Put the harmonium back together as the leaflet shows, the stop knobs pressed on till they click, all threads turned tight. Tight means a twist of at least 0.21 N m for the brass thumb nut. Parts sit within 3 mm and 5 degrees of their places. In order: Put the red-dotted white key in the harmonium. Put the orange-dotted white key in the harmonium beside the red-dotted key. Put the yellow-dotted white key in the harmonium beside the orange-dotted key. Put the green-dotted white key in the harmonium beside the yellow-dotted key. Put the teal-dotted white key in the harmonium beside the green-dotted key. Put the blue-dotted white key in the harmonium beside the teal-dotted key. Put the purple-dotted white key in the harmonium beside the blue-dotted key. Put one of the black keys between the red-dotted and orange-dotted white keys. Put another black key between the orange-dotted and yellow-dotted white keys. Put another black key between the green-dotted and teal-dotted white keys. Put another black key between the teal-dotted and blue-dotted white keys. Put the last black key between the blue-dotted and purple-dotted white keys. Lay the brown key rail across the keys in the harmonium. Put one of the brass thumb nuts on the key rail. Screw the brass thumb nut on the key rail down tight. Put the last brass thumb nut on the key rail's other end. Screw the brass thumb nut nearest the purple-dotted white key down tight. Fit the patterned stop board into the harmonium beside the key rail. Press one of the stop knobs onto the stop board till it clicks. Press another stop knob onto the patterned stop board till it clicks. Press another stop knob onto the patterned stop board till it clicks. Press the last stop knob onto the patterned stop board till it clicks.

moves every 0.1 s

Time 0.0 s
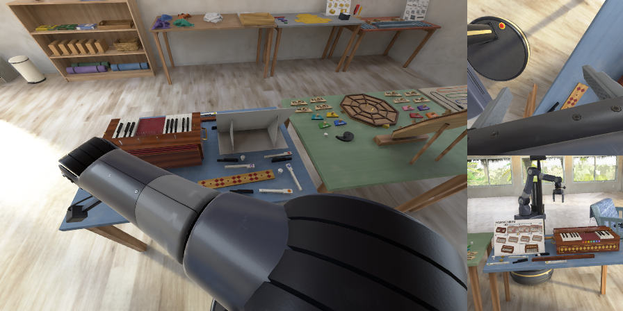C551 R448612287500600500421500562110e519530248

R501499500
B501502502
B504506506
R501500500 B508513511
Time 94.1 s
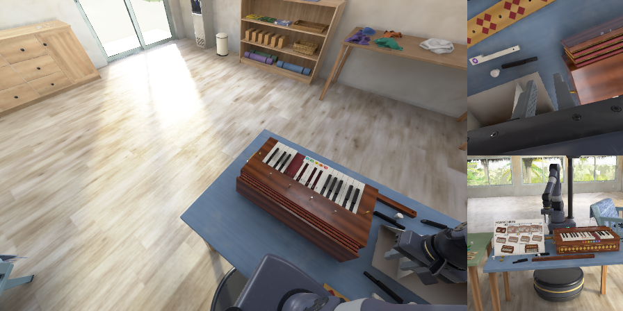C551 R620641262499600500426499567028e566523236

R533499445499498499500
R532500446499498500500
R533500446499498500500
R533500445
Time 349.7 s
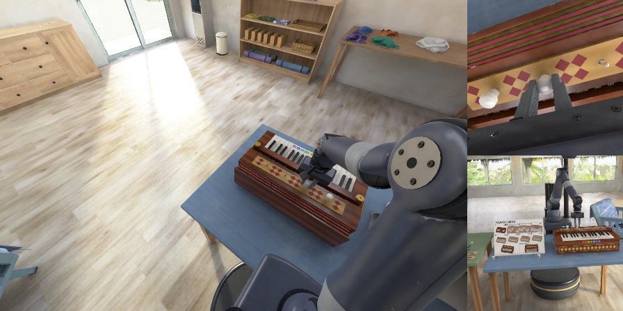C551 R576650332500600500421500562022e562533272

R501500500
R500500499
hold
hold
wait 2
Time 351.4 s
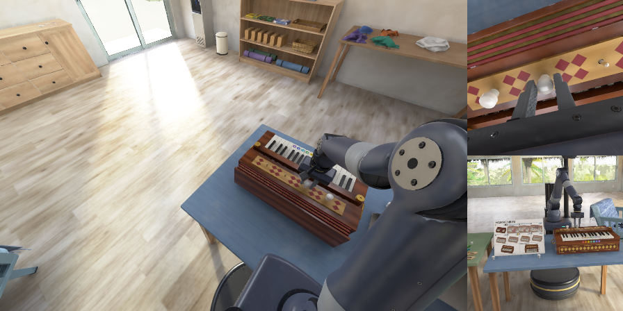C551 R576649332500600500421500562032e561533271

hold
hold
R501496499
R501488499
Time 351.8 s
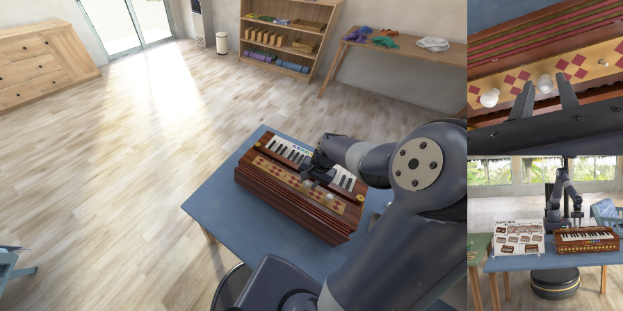C551 R576648331500600500421500562034e561532271

R500481499
R500480499
R500484499
R501491499
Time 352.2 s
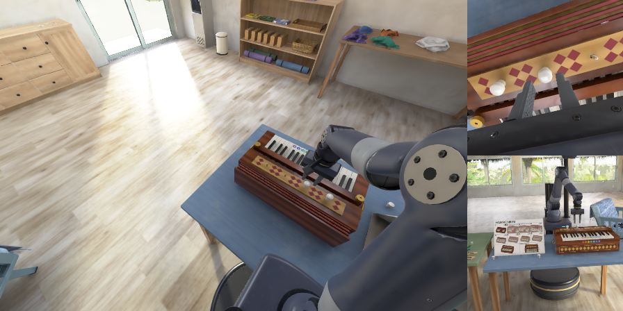C551 R576641332501600500421500562034e560530266

R500497499
hold
hold
B502498500
R501500499 B508491500
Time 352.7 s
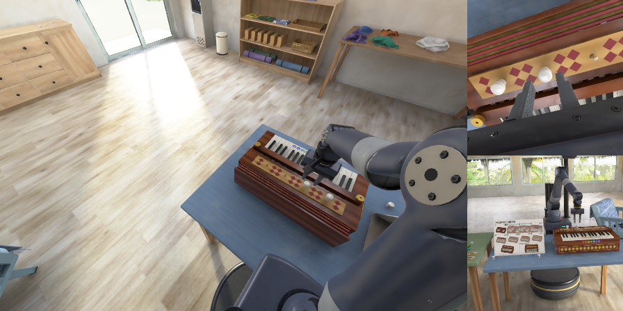C551 R576641332501600500421500562034e560530266

B517481499
R503500499 B526470499
B533462499
B537458499
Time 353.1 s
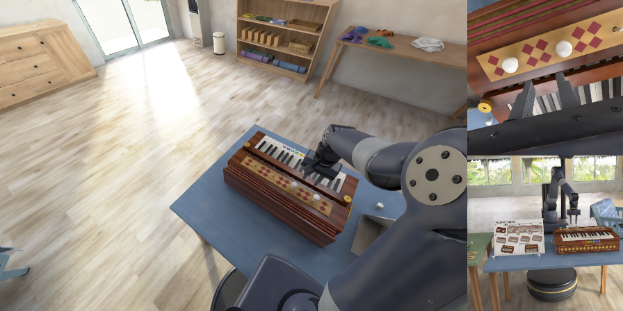C551 R576641331501600500421500562034e561530266

B537457499
B535459499
B530466499
B523475499
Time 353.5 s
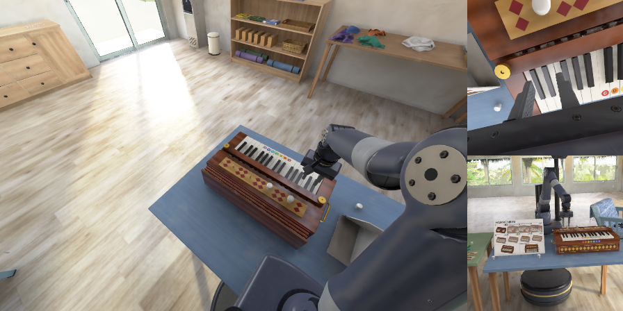C551 R575641332500600500421500562034e559530266

B513485499
hold
hold
hold
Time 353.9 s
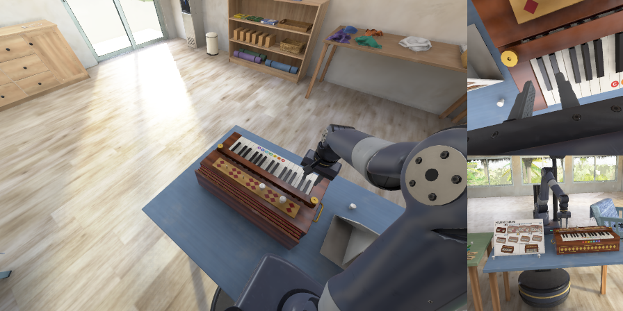C551 R575641331500600500421500562034e560530266

hold
hold
hold
R501491498500501500510
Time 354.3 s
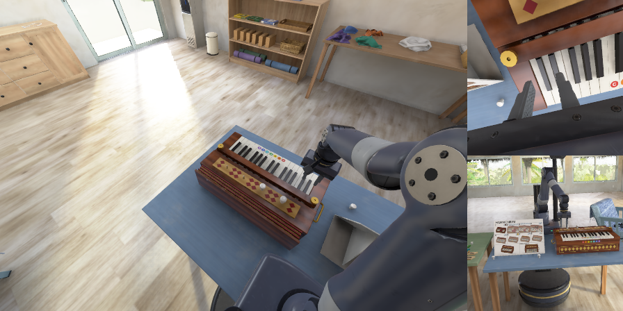C551 R576640331500600500421500562035e560530266

R504484497
R512486494500502500500
R519493490500504500500
R522497489500505500500
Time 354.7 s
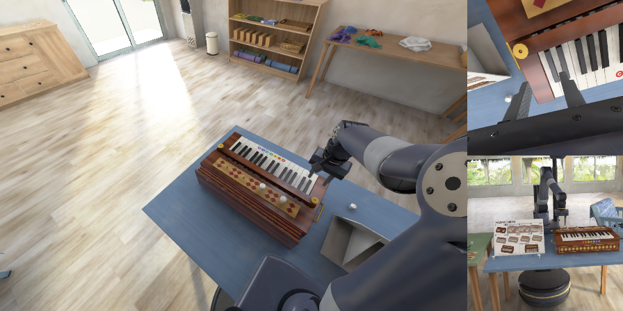C551 R582636329500600500424500565044e561529262

R523498488500504500500
R523499488500504500500
R523499489500504500500
R523499489500504500500
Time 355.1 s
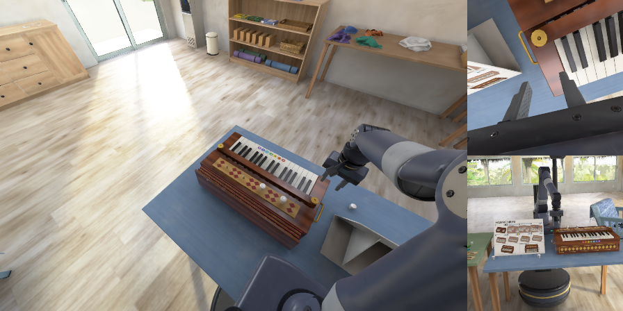C551 R591635324500600500428500570044e564528260

R523499489500504500500
R526500487500504500500
R529500486500505499500
R537499482500507499500
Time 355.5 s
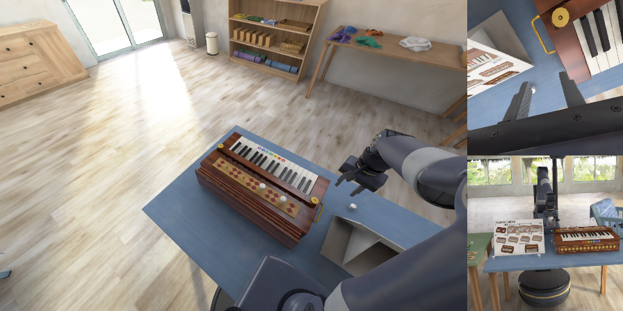C551 R603635319500600500434500575044e568528258

R546499478500508500500
R552500475500509500500
R555500474500509500500
R556499474500509500500
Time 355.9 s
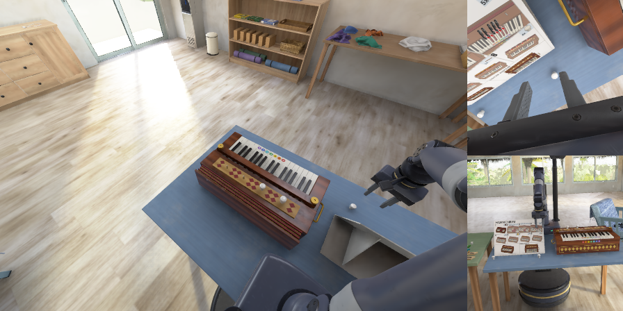C551 R626635308499600501444499583044e576530257

R556500473500510499500
R556500473499510499500
R556499474499510499500
R556499474500509499500
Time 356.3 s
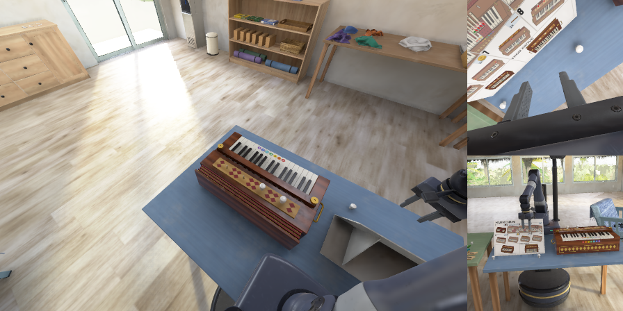C551 R650635297500600500457500590044e588534256

R556499473500509499500
R556500473500510500500
R556501474500510500500
R554506474500511499500
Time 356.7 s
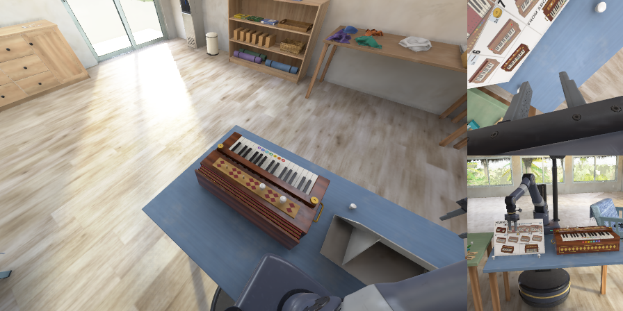C551 R675636286499600500471499596044e602542254

R552512475500511499500
R549521477500512499500
R544529479500512500500
R538538482500513500500
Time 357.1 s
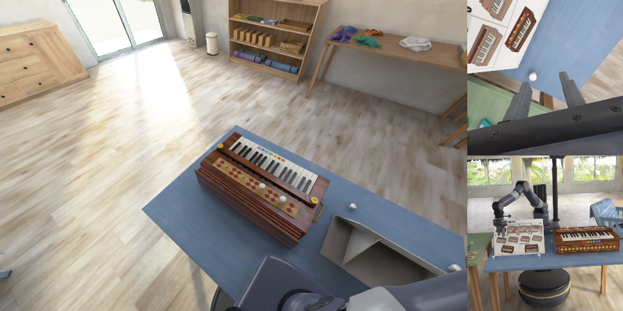C551 R695646277499600501488499599044e618556252

R533543485500513499500
R529545487499512499500
R525544488500511499500
R519538491500509499500
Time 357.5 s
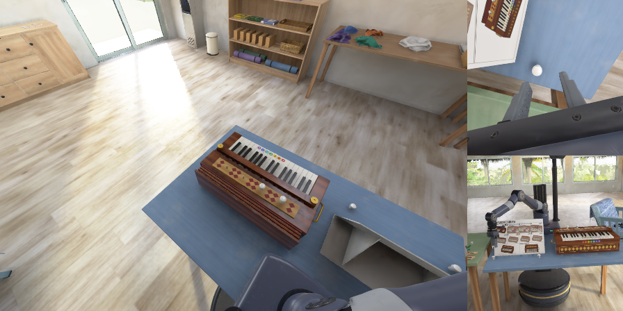C551 R707666271499600500506500600044e630574251

R514528493500507499500
R510521496500505499500
R507516497500504499500
R503509499
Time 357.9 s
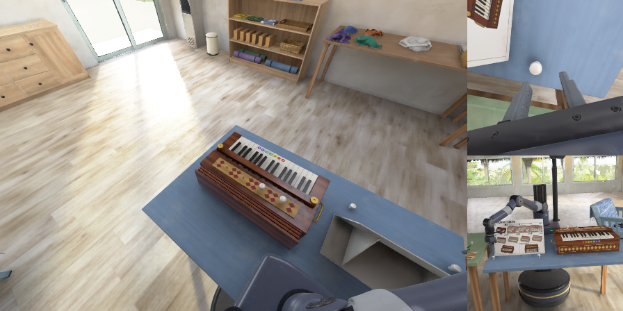C551 R712675269500600500513500599044e635584250

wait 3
R499499499
hold
hold
R498499500
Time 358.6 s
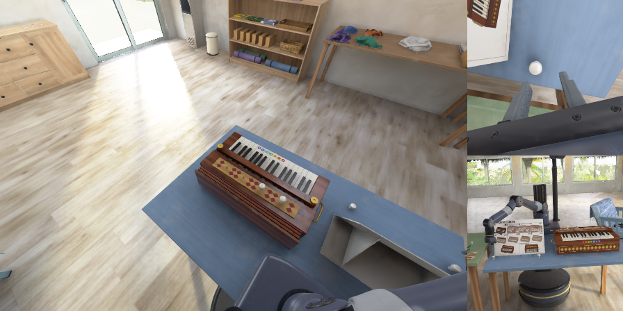C551 R712675269500600500513500599044e635585250

hold
hold
hold
R497504496
R495510493
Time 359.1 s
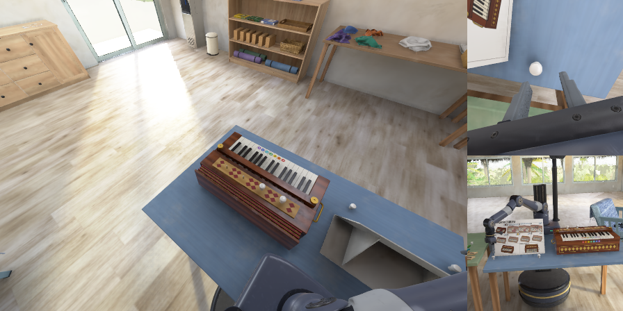C551 R711676269500600500513500599044e635584250

R494515491
R494518492
R495518495
R497517498
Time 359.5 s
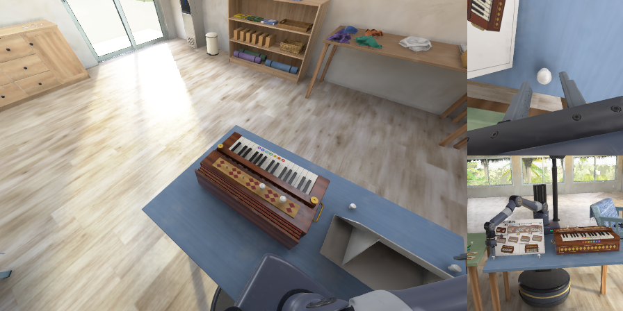C551 R709683266500600500513500599044e635585249

R498515499
R499511499
R500506500
hold
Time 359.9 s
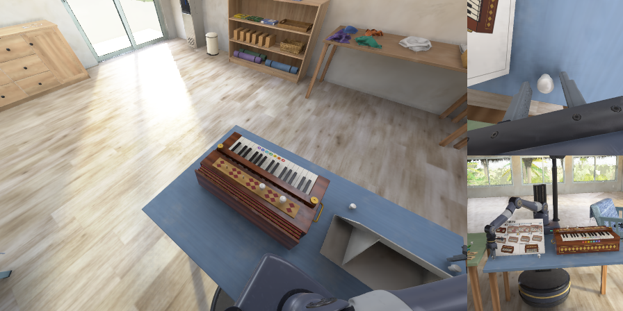C551 R709689265500600500513500599044e636588249

R499499500
hold
R499499500500500500460
R499499500500500500460
R499499499500500500460
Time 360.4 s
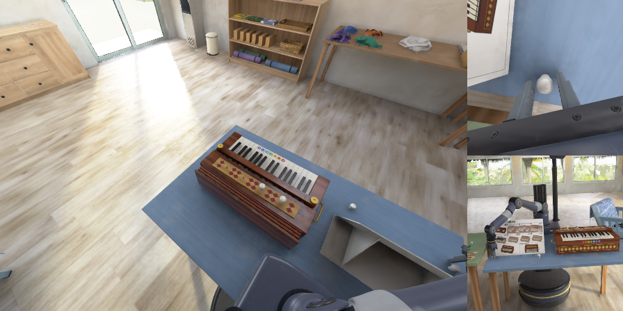C551 R709689266500600500513500599031e636589249

hold
hold
hold
R499497500
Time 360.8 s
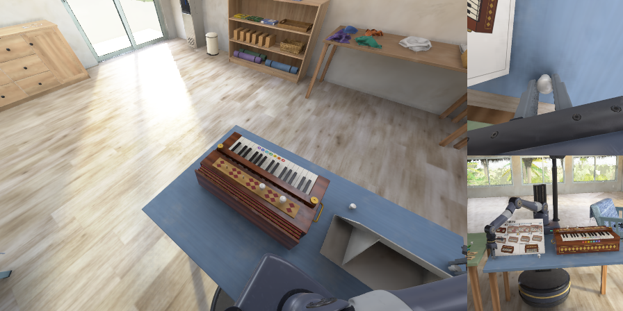C551 R709689265500600500513500599022e636589249

R499489500
R499480500500499500500
R496473501500497500500
R491469503500496500500
